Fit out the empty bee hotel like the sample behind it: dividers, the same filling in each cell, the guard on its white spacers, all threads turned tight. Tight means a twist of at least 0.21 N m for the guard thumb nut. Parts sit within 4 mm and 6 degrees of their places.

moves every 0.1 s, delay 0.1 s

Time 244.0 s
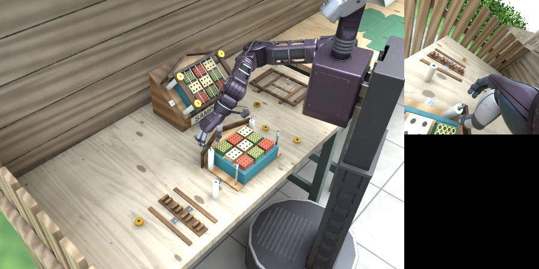C542 R506732500499600495413497451044t513511604i520567605m506567605r492534551l482533546e549694578

R479481543501512499500r500500503e505471524
R478492545501511499500r500500502l500500501e507482524
R484505533500507500500l500500501
R490513519500504500500r500500501l500500501
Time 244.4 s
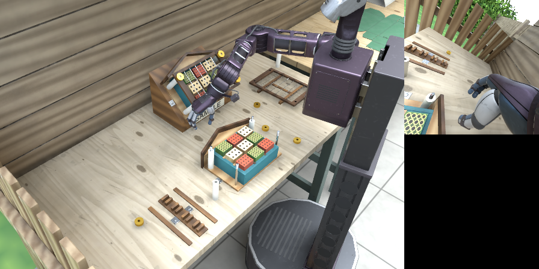C542 R498726516500600496407498464043t512511604i520567605m506567605r492534554l482533548e550682586

R497511507l500500501
hold
hold
hold
hold
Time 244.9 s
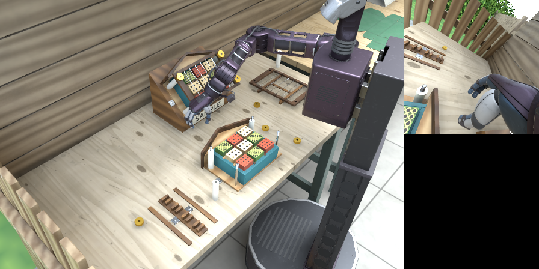C542 R496729520500600496406498466043t512511604i520567605m506567605r492534555l482533549e551684589

R500500499
B497501503
B490502513
B478504527
B467506541
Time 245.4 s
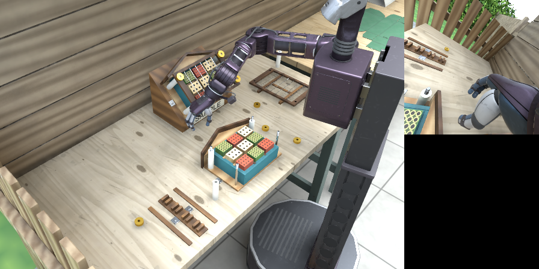C542 R498730515500600496407499464043t512511604i520567605m506567605r492534555l482533549e551684587

B456507554
B449508564
B443508571
B441509573
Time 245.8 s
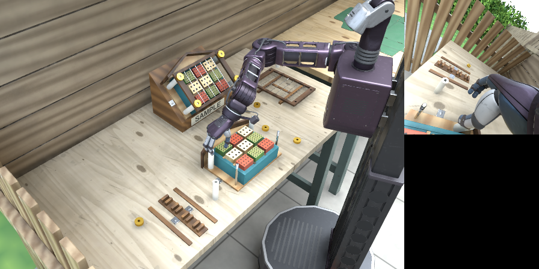C542 R516729483500600496414498449043t512511604i520567605m506567605r492534555l482533549e555684565

B440509575
B441508573
B446507567
B452507559
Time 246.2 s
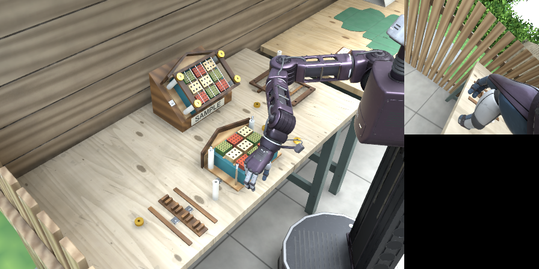C542 R542730450501600497425499434043t513511604i520567605m506567605r492534555l482533549e567684536

B462506548
B473505534
B484503521
hold
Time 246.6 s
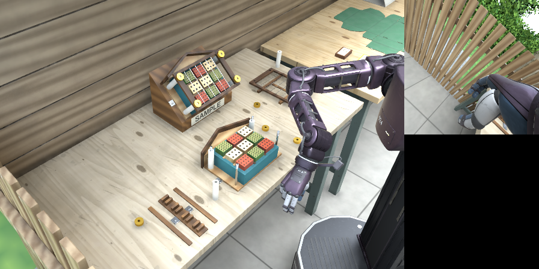C542 R568729429501600497437498423043t513511604i520567605m506567605r492534555l482533549e578684518

hold
hold
hold
hold
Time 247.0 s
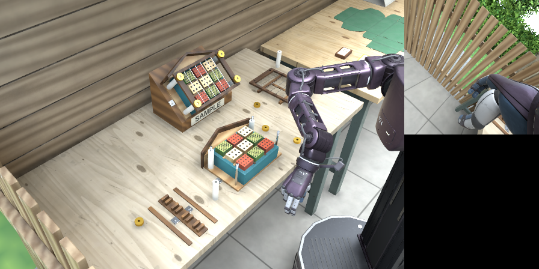C542 R567730429502600497437498422043t513511604i520567605m506567605r492534555l482533549e579684516

hold
hold
R491500506500503500500
R481500513500506500500
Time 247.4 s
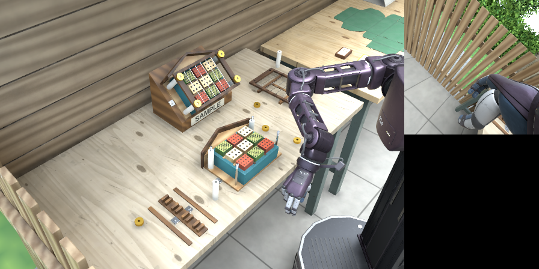C542 R568730428502600497437498422043t513511604i520567605m506567605r492534555l482533549e579684516

R468501521501510500500
R461501525501512500500
R456501528501514500500
R455501529501514501500
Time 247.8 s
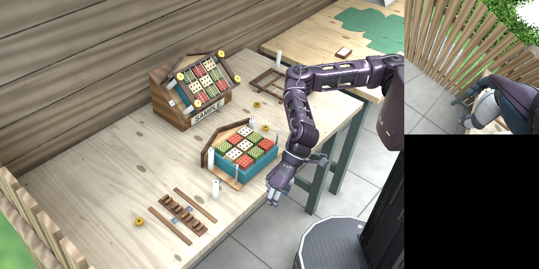C542 R554730437502600497427499432043t513511604i520567605m506567605r492534555l482533549e578685521

R454502529501514501500e499498510
R455501528501514501500e500498509
R455501529501515501500e499497504
R456501528501514501500
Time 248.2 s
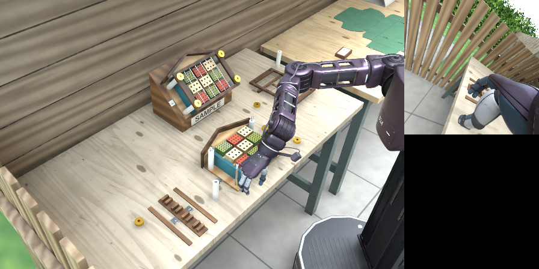C542 R536731449501600498415500447043t513511604i520567605m506567605r492534555l482533549e578685526

R456501528501513501500
R456502528501513501500
R460509525501513500500
R465517522501512500500
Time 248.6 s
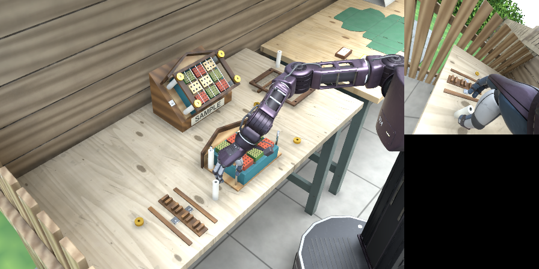C542 R520731459500600499408500462043t513511604i520567605m506567605r492534555l482533549e578685526

R479520513501508501500
R491519505
R499512500
hold
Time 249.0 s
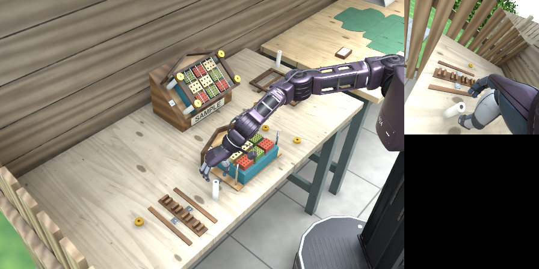C542 R510739465500600500404500473043t513511604i520567605m506568605r492534555l482533549e579689521

hold
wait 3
R502500498
hold
hold
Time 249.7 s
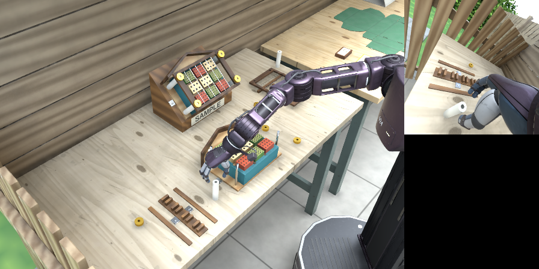C542 R510740465500600500404500473043t513511604i520567605m506568605r492534555l482533549e579690521

R502499499
hold
hold
R500507500t500505500i500495500m500495500
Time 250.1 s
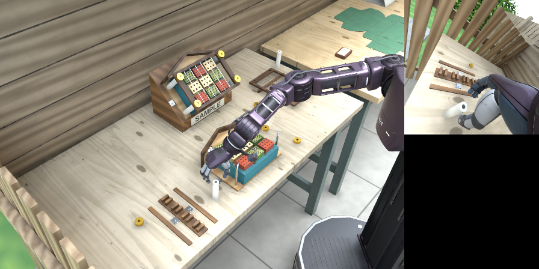C542 R510740465500600500404500473043t513511604i520567605m506568605r492534555l482533549e579690521

R500514500
R501519500t500505500i500495500m500495500
R501517499t500504500i500495500m500495500
R501511500t500504500i500495500m500495500
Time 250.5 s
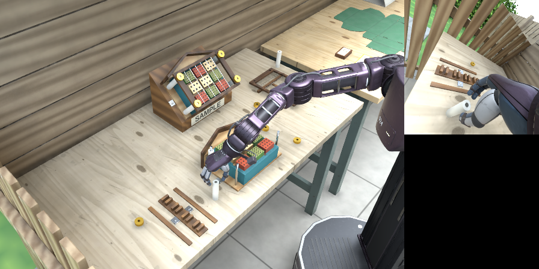C542 R510744465500600500404500473035t513515604i520563605m506563605r492534555l482533549e579692520

Rt500504500i500495500m500495500
Rt500504500i500495500m500495500
Rt500504500i500495500m500495500
Rt500504500i500495500m500495500
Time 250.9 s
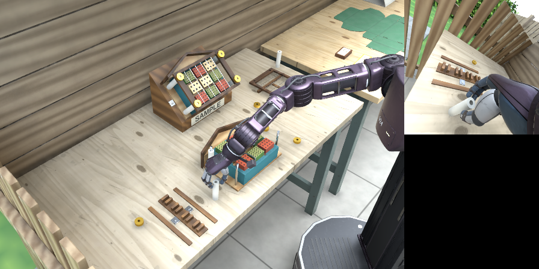C542 R510747465500600500404500473025t513520604i520557605m506557605r492534555l482533549e580694520

Rt500504500i500495500m500495500
Rt500504500i500495500m500495500
Rt500499500i500495500m500497500
Rt500502500i500499500m500499500
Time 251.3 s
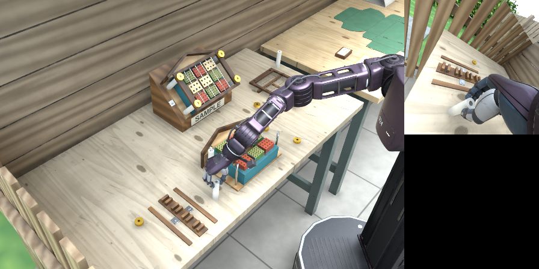C542 R510747465500600500404500473016t513523605i520552605m506552606r492534555l482533549e580694520

R501498499t500507498i500498499m499498498
R501490499t501513497i499498499m499496498r500500497l501500498e499492501
R502478500t501514496i499495498m499494497e498485506
R507465504e497480517
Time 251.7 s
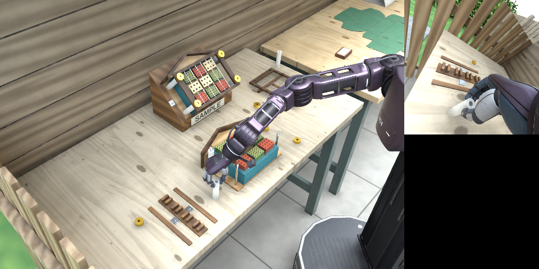C542 R510746465500600500404500473014t513524604i520551605m505551605r492534555l482533549e579693520

R514459508i499494498m500493498r500500498l500500498e497478526
R519456513r500500498e498475532
R523455516i499494498r499500498l500500498e499474533
R525457517e502475533
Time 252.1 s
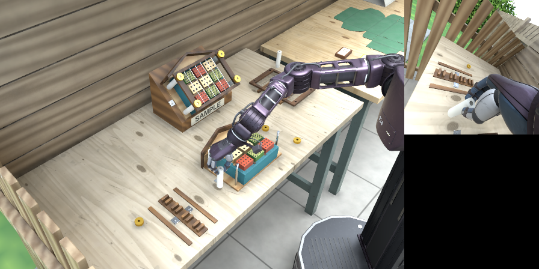C542 R514731468499600500404499473013t513525604i520550605m505551606r492534552l482533546e578684529

R526458517m500493497r500500498l501501498e504474531
R526465518e506473530
R526476517e507476527
R517494511r500501498l500501499e505490518
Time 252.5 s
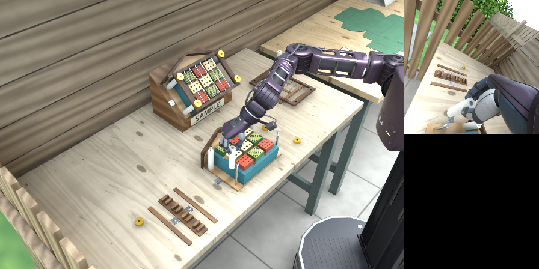C542 R523717474499600500404499473013t513525604i520550605m505551606r492534550l482534545e579674542

R508507504e502501508
R502510499e500504501
hold
hold
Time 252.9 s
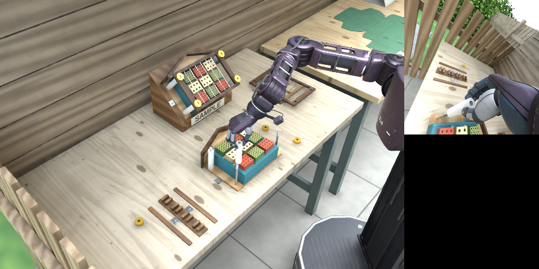C542 R528716478500600500404500473013t513525604i520550605m506551606r492535548l482535543e580672546

R502499499r499501499l500500499
hold
Rm500494497l501499501
hold
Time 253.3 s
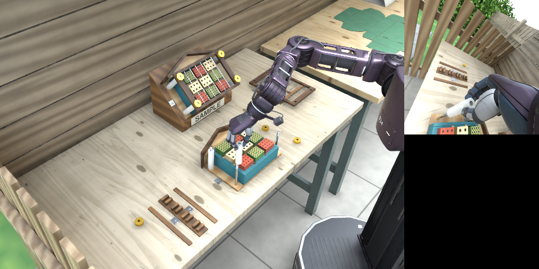C542 R528716478500600500404500473013t513525604i520550605m506551606r491536547l482535543e580672546

hold
hold
Rl501499501
Rm499495498
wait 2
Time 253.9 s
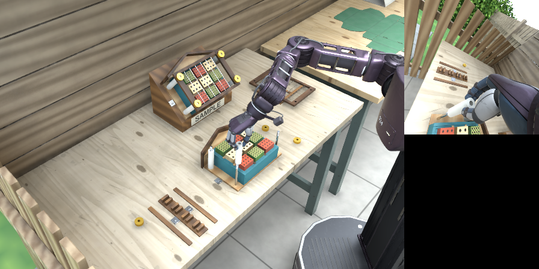C542 R528716478500600500404500473013t513525604i520550605m506551605r491536547l483533544e580672546

hold
hold
R501501499
R501503498501500502500
R501504498
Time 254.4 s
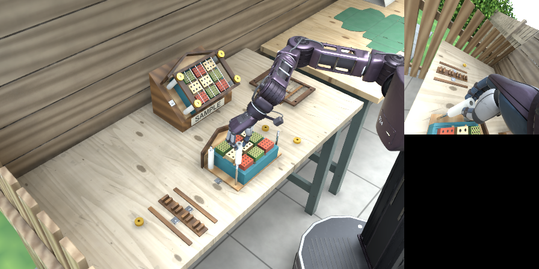C542 R528716478500600500404500473013t513525604i520550605m505551605r491536547l483533544e580672546

R501503498
R501503499
R501502499
R501502499
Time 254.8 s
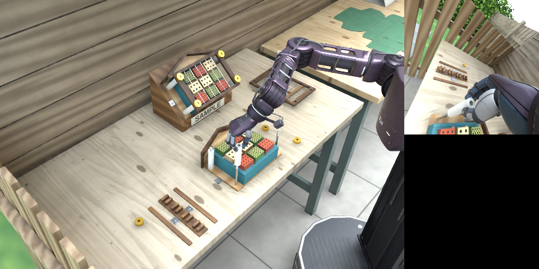C542 R528718478498600501404499473013t513525604i520550605m505551605r491536547l483533544e580673546

R501502499
R501503499
R501504499
R501504499
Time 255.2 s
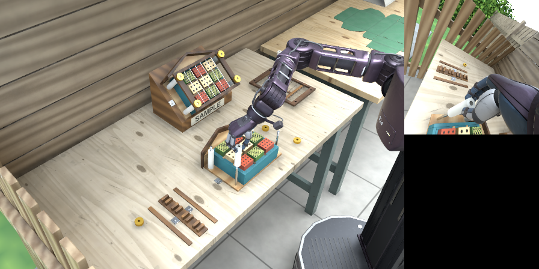C542 R528719478498600501404499473013t513525604i520550605m505551605r491536547l483533544e580674546

R501503499
hold
hold
hold
R502511499
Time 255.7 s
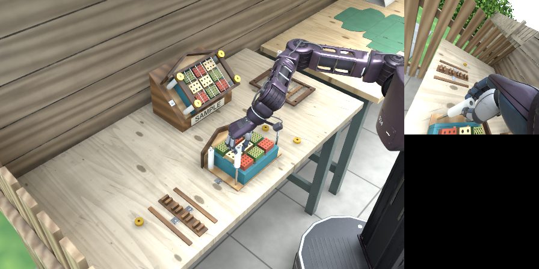C542 R528721478498600501404499473013t513525604i520550605m505551605r491536547l483533544e580675546

R502525499
R501536499
R500538499
R501538499e500518498
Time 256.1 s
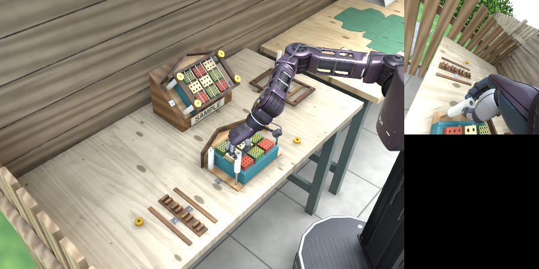C542 R528729478498600501404499473013t513525604i520550605m505552605r491536547l483533544e580679545

R502534499
R502526499
R501517499
R501509499
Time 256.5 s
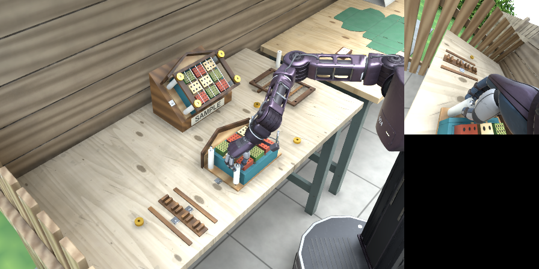C542 R528742478498600501404499473013t513525604i520550605m505552605r491536547l483533544e580686545

hold
hold
hold
R501500500t501509498i499496499m500496499l500499501
R501501499t500503499i500499499m500499499l500500501
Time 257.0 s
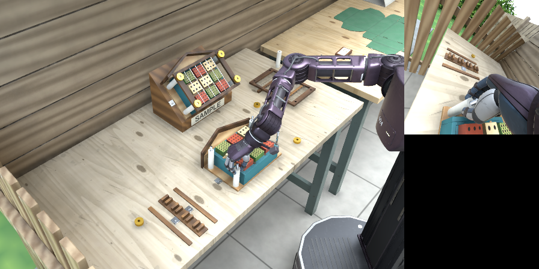C542 R528745478498600501404499473013t513525604i520550605m505552605r491536547l483533544e580688544

R501500499t500499500i500501500m500501500l500501500
R501497499t500497500i500503500m500503500l500501500
R501487500t500495500i500505500m500505500
R501475500t500485500i500517500m500516500r500498502l501499502
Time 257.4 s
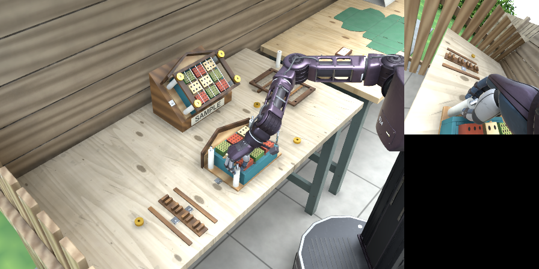C542 R528745478498600501404499473017t513523604i520552605m505553606r491536547l482533545e580688544

R501466501500502501500t500489500i500514500m500513500r500498506
R502463506500504500500r500500504l500500504
R505470524500507500500r500500503e505481521
R508480543500510500500r500500502e511484535
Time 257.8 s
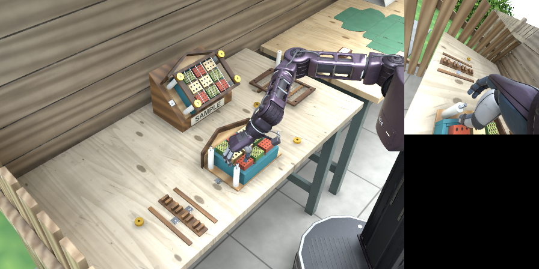C542 R528733479498600501403498475042t513512604i520567605m505567606r491534551l482532547e580682546

R511491556500511500500r500500502l500500502
R511497559500510499500r500500502
R511500559500510499500r500500502l501500501
R512501558501510500500
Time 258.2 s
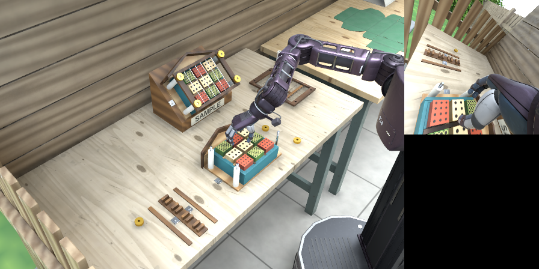C542 R531728499498600500401498489044t513511604i520567605m505567606r491534554l482533550e586678562

R513501558501510500500
R513501559500510500500e532498540
R513501560500510499500e533497536
R513500558500510499500e534498533
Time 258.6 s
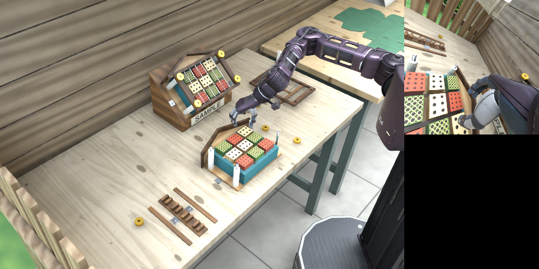C542 R536729522498600501400498502044t513511604i520567605m505567606r491534555l482533550e597679579

R514501558500510499500e536502531
R514500558500511500500e538502529
R515501557501511500500e538500525
R516501558501512500500
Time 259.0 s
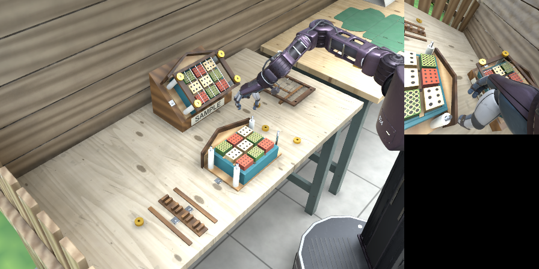C542 R541729546499600500401499516044t513511604i520567605m505567606r491534555l482533550e611679592

R516500556500512500500
R517500557500512499500
R518500557500512499500
R519500557500513500500
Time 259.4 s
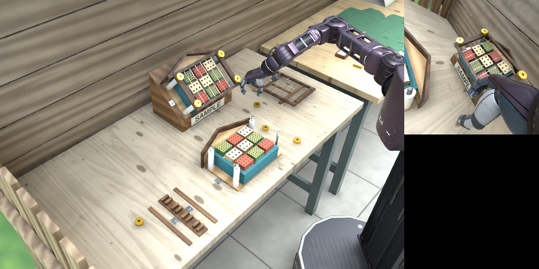C542 R547730566499600500405499530044t513511604i520567605m505567606r491534555l482533550e626680600

R520501556500513500500
R521501556501513500500
R521501555501512500500
R522500556500512500500
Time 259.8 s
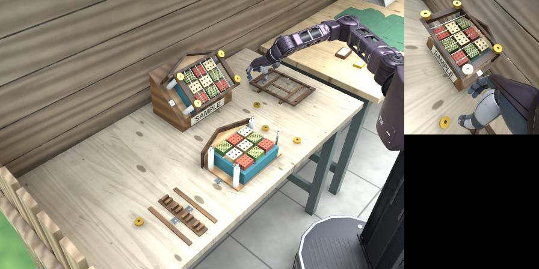C542 R555730592499600500412499548044t513511604i520567605m505567606r491534555l482533550e640680604

R523500555500512500500
R523500554500511500500
R524501554501511500500
R524501555501511500500
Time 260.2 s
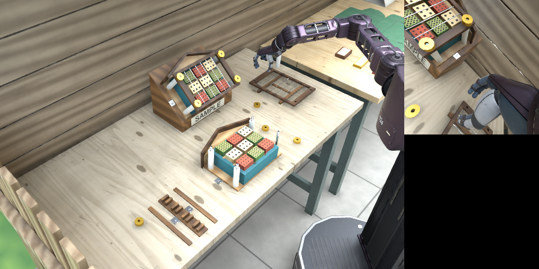C542 R564730614499600500421500561044t513511604i520567605m505567606r491534555l482533550e651680605

R525501554500510500500
R525500555500510500500
R526500554500510500500
R526500553501510500500
